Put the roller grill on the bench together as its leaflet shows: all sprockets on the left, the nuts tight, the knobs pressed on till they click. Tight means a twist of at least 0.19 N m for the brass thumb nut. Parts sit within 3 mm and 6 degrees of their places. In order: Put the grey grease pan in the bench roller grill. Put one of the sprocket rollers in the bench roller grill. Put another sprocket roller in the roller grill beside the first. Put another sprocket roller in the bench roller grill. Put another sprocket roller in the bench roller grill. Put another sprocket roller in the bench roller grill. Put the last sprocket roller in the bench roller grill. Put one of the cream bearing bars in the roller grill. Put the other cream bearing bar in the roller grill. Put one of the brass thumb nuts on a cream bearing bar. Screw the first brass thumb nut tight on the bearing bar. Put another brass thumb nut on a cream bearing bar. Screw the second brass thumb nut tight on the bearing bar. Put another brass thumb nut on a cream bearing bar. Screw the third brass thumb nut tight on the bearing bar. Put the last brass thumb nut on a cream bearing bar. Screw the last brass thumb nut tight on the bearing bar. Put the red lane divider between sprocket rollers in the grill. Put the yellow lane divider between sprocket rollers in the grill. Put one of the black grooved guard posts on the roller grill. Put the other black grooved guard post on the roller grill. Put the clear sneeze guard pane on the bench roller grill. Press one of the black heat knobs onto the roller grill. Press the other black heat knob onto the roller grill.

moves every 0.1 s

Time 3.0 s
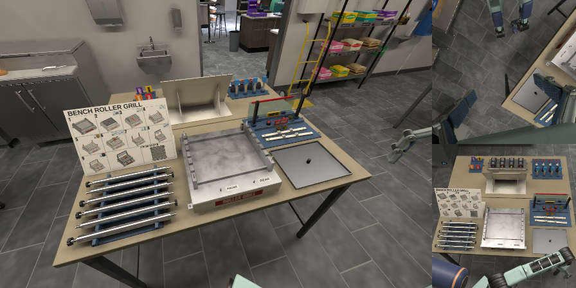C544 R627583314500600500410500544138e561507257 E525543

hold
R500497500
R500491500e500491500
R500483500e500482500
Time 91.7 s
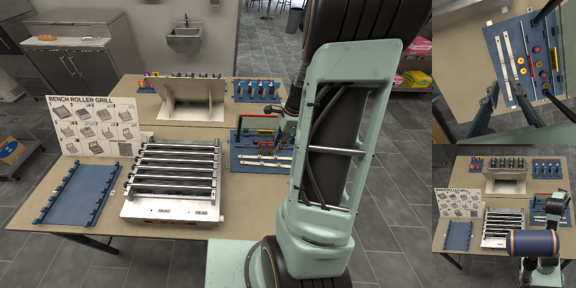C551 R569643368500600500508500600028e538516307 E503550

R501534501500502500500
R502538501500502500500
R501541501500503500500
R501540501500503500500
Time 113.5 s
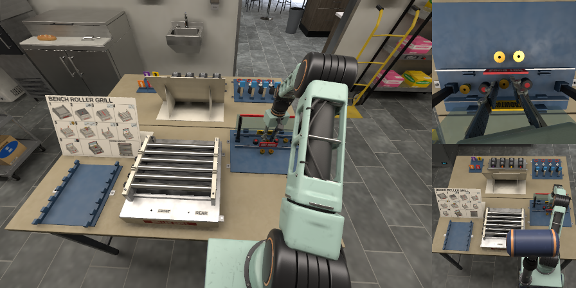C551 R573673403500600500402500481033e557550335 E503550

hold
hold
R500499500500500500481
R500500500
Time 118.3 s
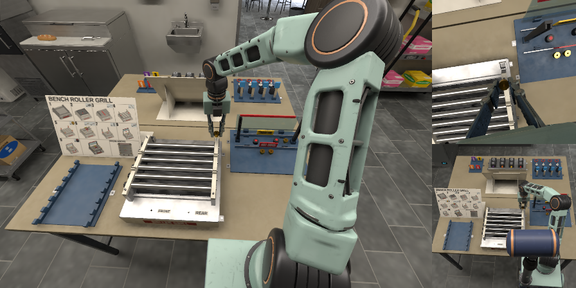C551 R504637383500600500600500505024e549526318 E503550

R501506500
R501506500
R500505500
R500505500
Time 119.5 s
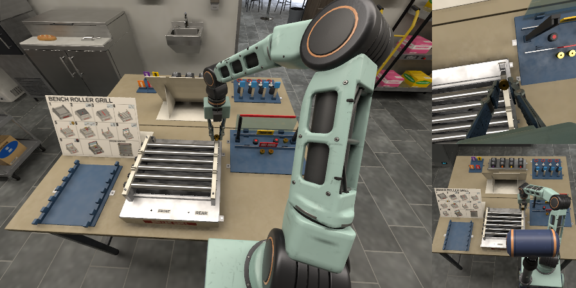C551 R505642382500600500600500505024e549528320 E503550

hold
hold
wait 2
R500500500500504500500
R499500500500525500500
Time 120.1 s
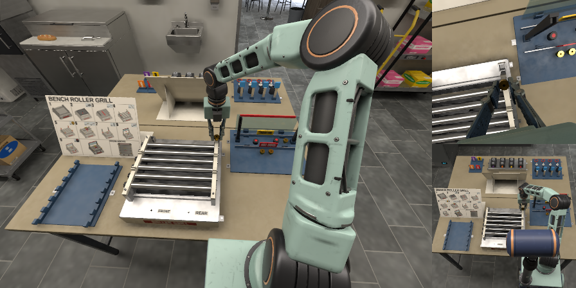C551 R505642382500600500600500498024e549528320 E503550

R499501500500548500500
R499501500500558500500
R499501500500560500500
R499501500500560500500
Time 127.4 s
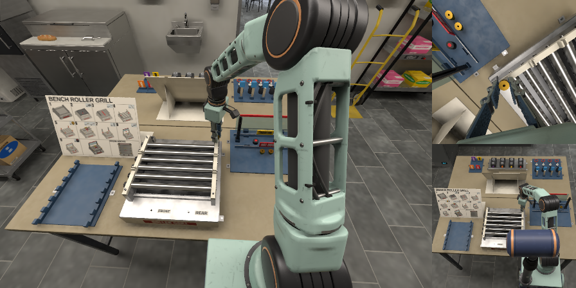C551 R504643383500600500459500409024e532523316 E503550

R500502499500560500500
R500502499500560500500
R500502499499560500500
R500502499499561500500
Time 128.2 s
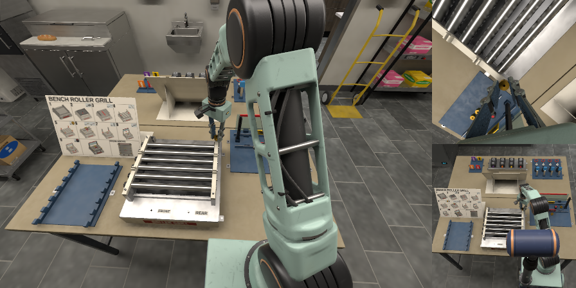C551 R504642383500600500421500561024e518522312 E503550

R500503499500560499500
R500503499499560499500
R501503499499559500500
R501503499500559500500
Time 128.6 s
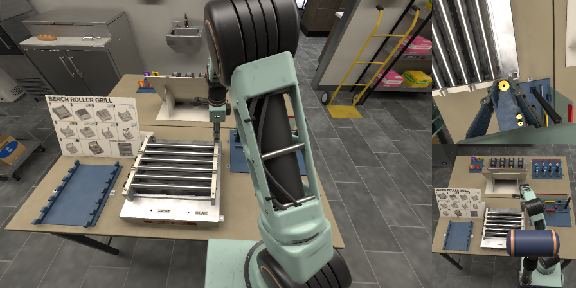C551 R504642383500600500497500600024e511523310 E503550

R501503498499561499500
R501503499499548499513
R501503498499523499500
R500502499
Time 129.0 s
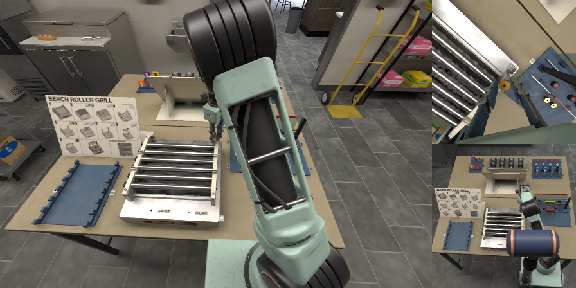C551 R504643382500600500559500581037e506524309 E503550

hold
R500500500500500500500
hold
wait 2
R501500500500475500500
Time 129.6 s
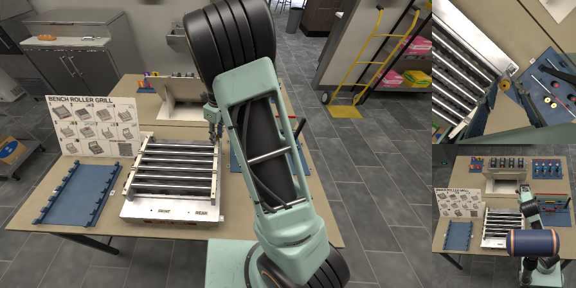C551 R504643382500600500559500581037e506524309 E503550

R500500500500450500500
R500499501500440500500
R500499501500439501500
R500500500500441501500
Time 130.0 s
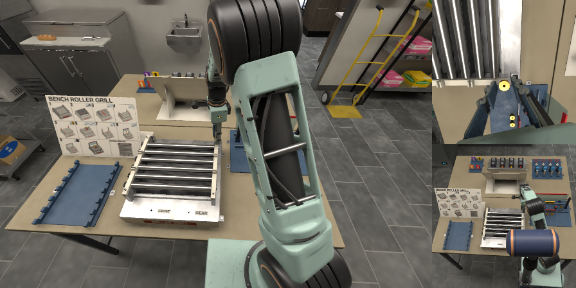C551 R505643383500600500471500596037e512523311 E503550

R500500500500440501500
R499500500500440500500
R500500500500440500500
R500500500500439501500
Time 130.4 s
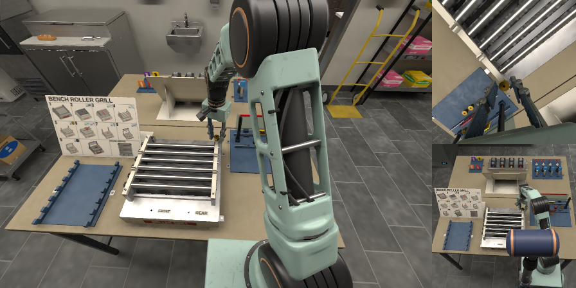C551 R505643382501600500407501537037e519522312 E503550

R500499500500441501500
R500499500500440500500
R500500500500440500500
R500500500500440500500
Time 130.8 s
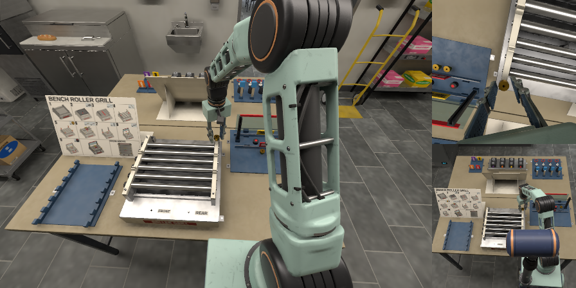C551 R505643382500600500413500450037e526522314 E503550

R500500500500440500500
R499500500500441500500
R500500500500440500500
R500500501500440500500
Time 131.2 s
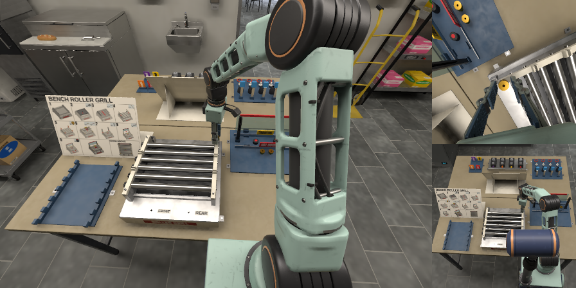C551 R504643382501600500485500401037e533523316 E503550

R500500500500440500500
R500500500500441500500
R500500500500441500500
R500500501500440500500
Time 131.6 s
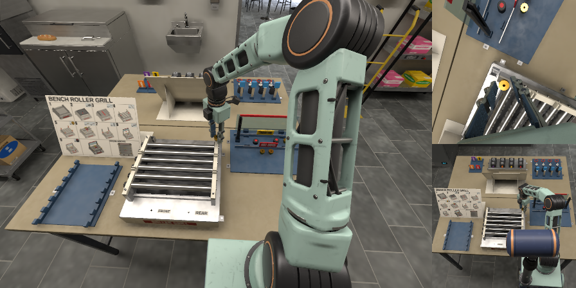C551 R504643382500600500567500426037e540525318 E503550

R500500500500441500500
R500500500500440500500
R500499500500446500500
R500500500500466500500
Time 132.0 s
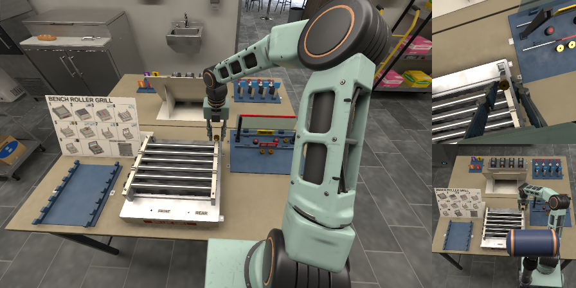C551 R504643382500600500600500500037e548528320 E503550

R500500500500487500500
hold
hold
R500500500500501500480
hold
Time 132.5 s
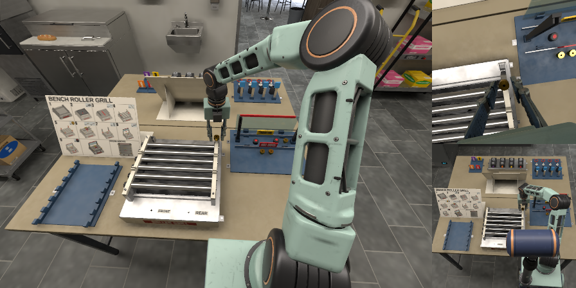C551 R505643382500600500600500504037e549528321 E503550

hold
hold
R499500500500504500500
R499500500500524500500
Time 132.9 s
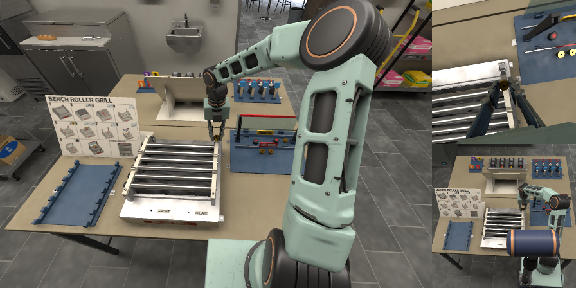C551 R505643382500600500600500502024e548528321 E503550

R500501500500547500490
R500501500500559500500
R500501500500560500500
R499501500500559500500
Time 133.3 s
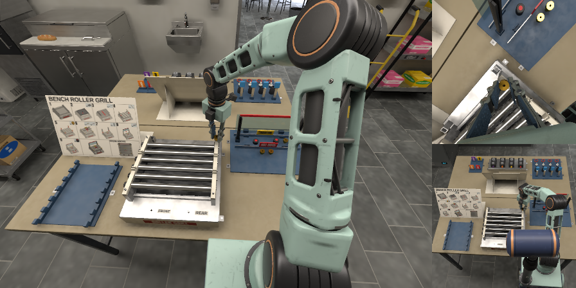C551 R505643383500600500572500431024e542525318 E503550

R499501500500560500500
R500501500500560500500
R500501500500560500500
R500501500500560500500
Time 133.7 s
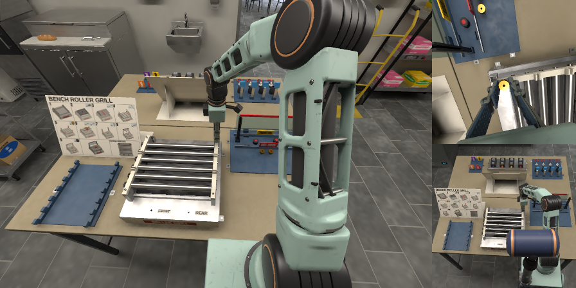C551 R505643383500600500501500400024e534523316 E503550

R500502499500559500500
R500502499500561500500
R500502499499560500500
R500502499499560500500
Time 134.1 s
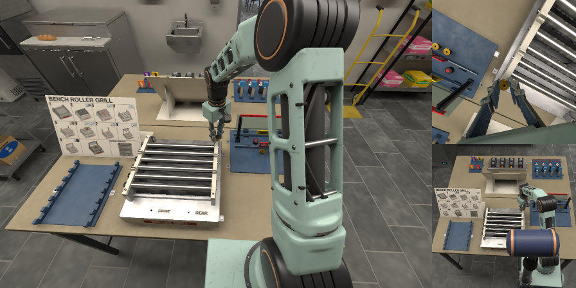C551 R505643383500600500416500445024e528522314 E503550

R500502499499560500500
R500502499500560499500
R500502499499559499500
R500502499499560500500
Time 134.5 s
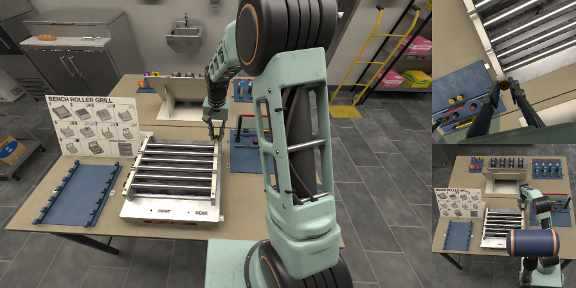C551 R504643383500600500405500530024e521522312 E503550

R500502499500561500500
R500502499500559499500
R500503499499560499500
R501503499499561499500
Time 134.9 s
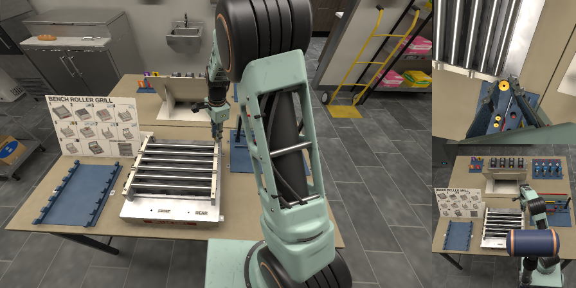C551 R504643383500600500465500594024e514523311 E503550

R501503499500560499500
R501503499500559499500
R501503498499556500514
R501503498499536500500
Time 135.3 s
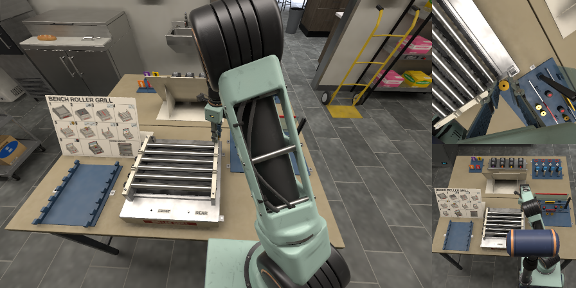C551 R504643383500600501541500591023e507524309 E503550

R500502499500513499500
hold
hold
hold
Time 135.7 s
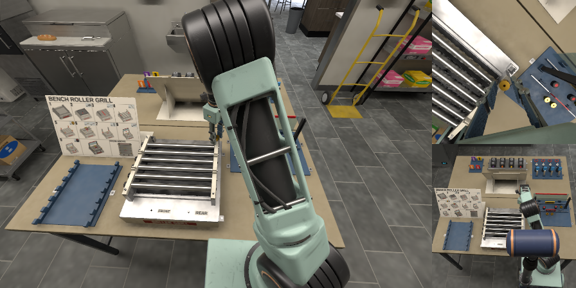C551 R504643383500600500559500581038e505524309 E503550

R500500500500475500500
R500500500500450500500
R501499500500441501500
R500499500500440501500
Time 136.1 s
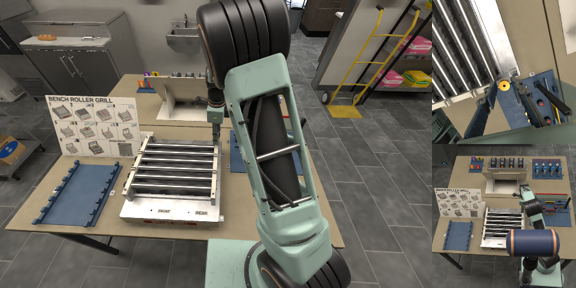C551 R504643382500600500505500600038e510523310 E503550

R500500500500439500500
R500500500500441500500
R500500500500440500500
R500499500500440500500
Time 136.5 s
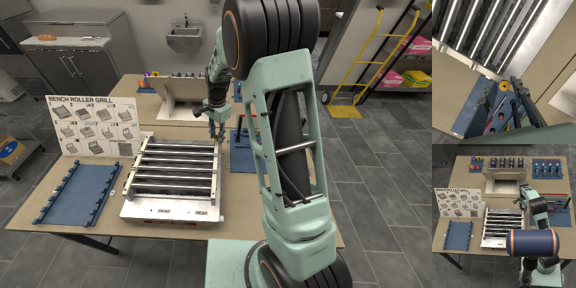C551 R505643382500600500424500565038e518522312 E503550

R499500500500441500500
R500500500499440501500
R500500500499441500500
R500500501500441500500
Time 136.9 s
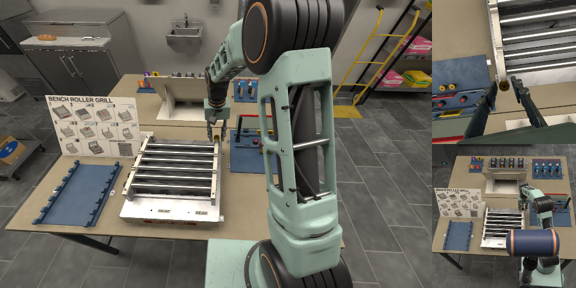C551 R505643382500600500400500493038e524522314 E503550

R499500500500440500500
R500500500500441501500
R500500500500439501500
R501500500500441500500
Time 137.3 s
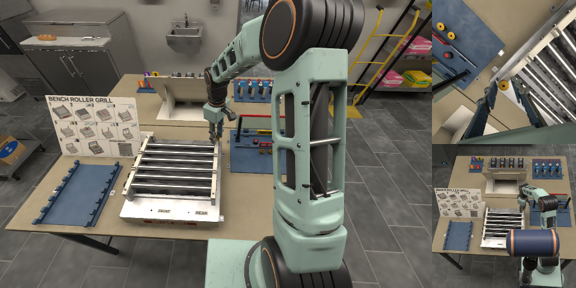C551 R504643382500600500453500412038e532523316 E503550

R500499500500441500500
R500499501500440500500
R500500501500440500500
R500500500500441500500
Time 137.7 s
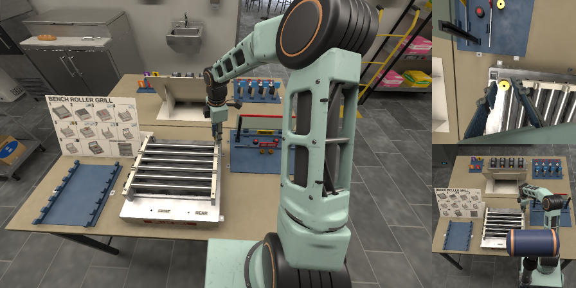C551 R504643383500600500540500408038e539524318 E503550

R500500500500441500500
R500500500500441500500
R500500500500441500500
R500500500500444500500
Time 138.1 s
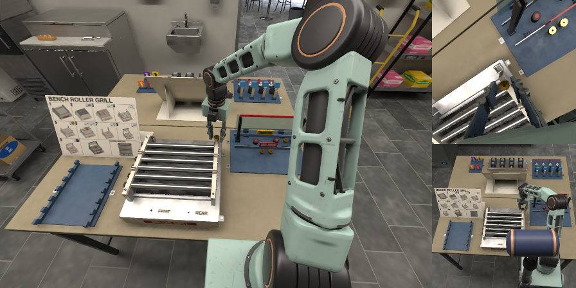C551 R504643383501600500593499462038e546527320 E503550

R500500500500465501500
R499500500500488501500
hold
hold
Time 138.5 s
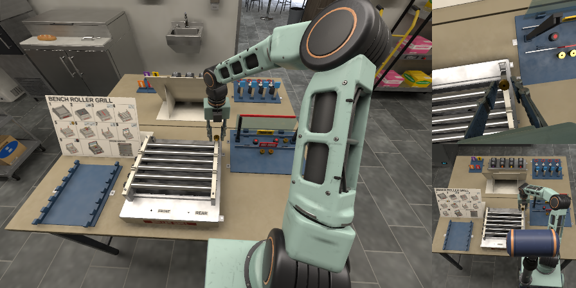C551 R504643382500600500600500505038e549529321 E503550

R500500500500501500480
hold
hold
hold
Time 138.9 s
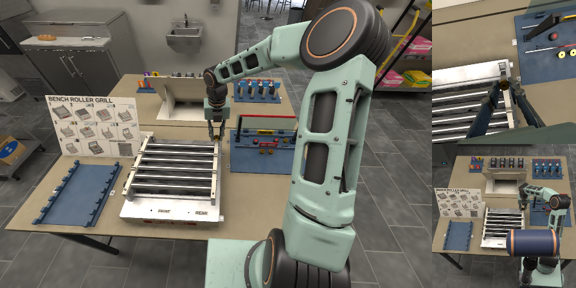C551 R505643382500600500600500504024e549529321 E503550

R499500500500504500500
R500500500500525500500
R500500500500547500490
R499500500500557500500
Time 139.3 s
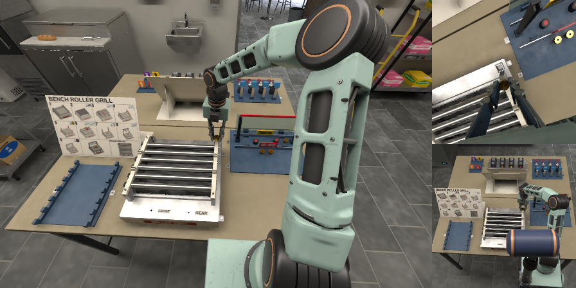C551 R504643382500600500598500479024e546527320 E503550

R499500500500560500500
R499501500500560500500
R500501500500560500500
R500501500500559500500
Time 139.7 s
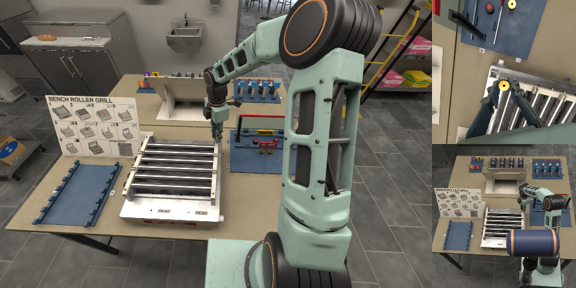C551 R505643383500600500534500406024e538524317 E503550

R500501500499558500500
R500501500499560500500
R500501499500561500500
R500501499500560499500
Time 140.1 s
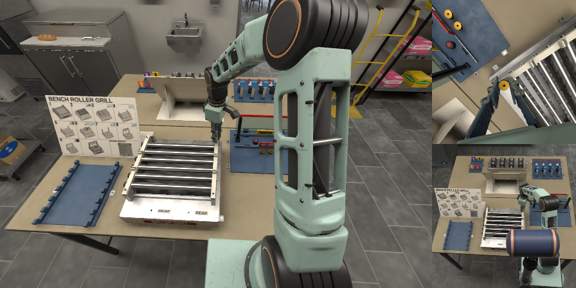C551 R505643383500600500449500414024e531522315 E503550

R500501499499560499500
R500502499499561500500
R500502499500561500500
R500502499500559500500
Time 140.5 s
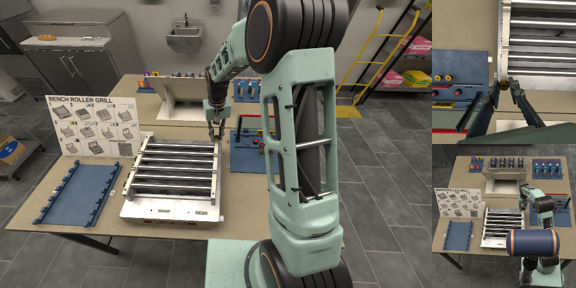C551 R504643383500600500401500488024e524522313 E503550

R500502499499559500500
R500502499499559499500
R500502499499559499500
R500502499500561499500
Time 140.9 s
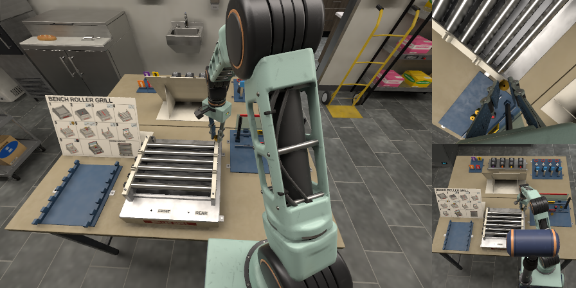C551 R504643383500600500428500570024e517522312 E503550

R500502499500559499500
R500502499500560500500
R501503499499559500500
R501503499499560499500
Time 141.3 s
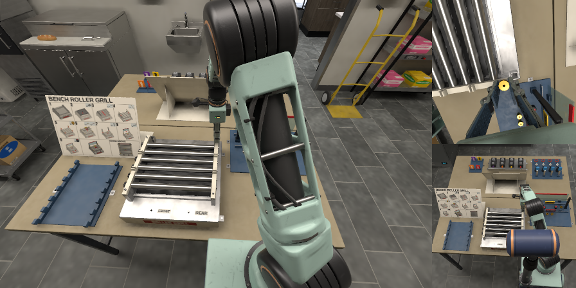C551 R504643383499600500509500600024e510523310 E503550

R501503499499556499514
R501503498500535499500
hold
R500500500
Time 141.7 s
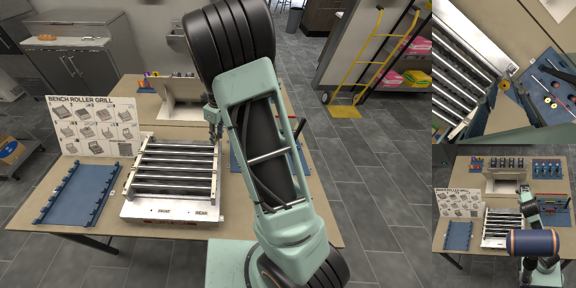C551 R504644382500600500559500581038e506524309 E503550

hold
hold
R500500500500475500500
R500500500500450500500
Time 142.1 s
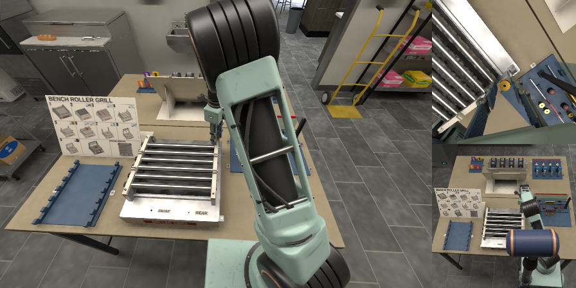C551 R504643382500600500537499593038e507524309 E503550

R501499501500442501500
R500500500500439501500
R500500500500440500500
R499499500500439500500
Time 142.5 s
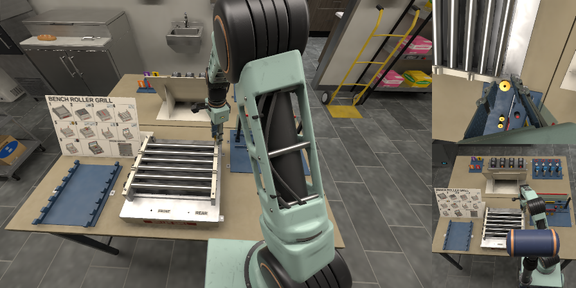C551 R504644382500600500450500587038e514523311 E503550

R500499501500440500500
R500500501500441500500
R500500500500440500500
R500500500500441501500
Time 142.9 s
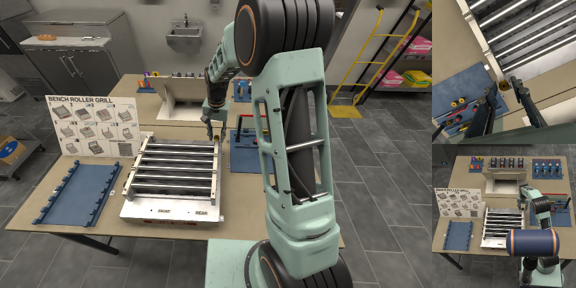C551 R505643383501600500401500515038e521522313 E503550

R500500500499441501500
R500500500500440500500
R500500500500440500500
R500500500500440500500
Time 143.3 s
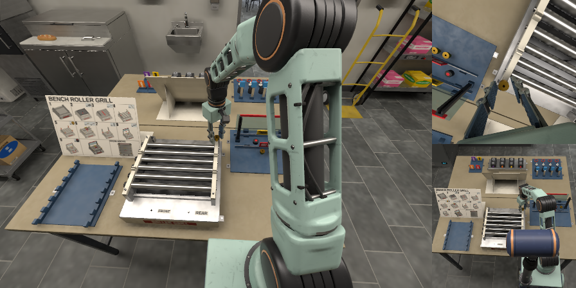C551 R505643382500600500426500432038e528522315 E503550

R500500500500442500500
R500500500500440500500
R500499500500440500500
R500499501500440500500
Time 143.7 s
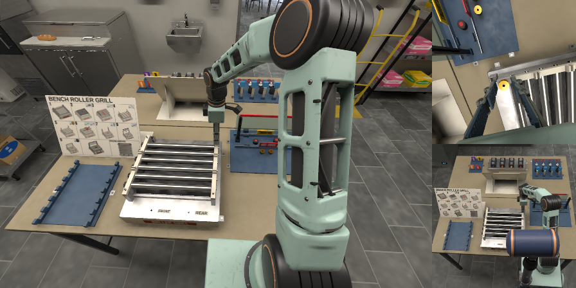C551 R504643383501600500508500400038e535523317 E503550

R500500500500441500500
R500500500500442500500
R500500500500440500500
R500500500500439500500
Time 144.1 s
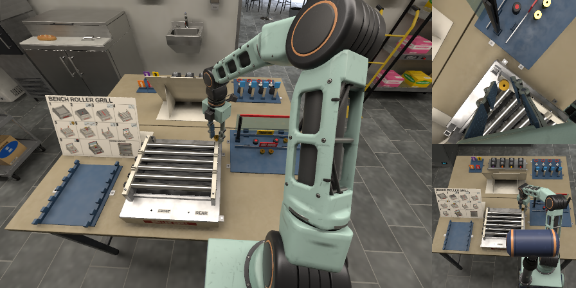C551 R504643383501600500576500435038e542526319 E503550

R500500500500441500500
R500500501500445500500
R500500500500466500500
R499500500500488501500
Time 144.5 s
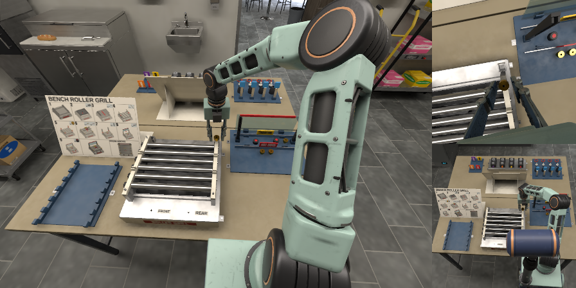C551 R505643382500600500600500504038e549528321 E503550

hold
R500500500
R500500500500501500477
R500500500
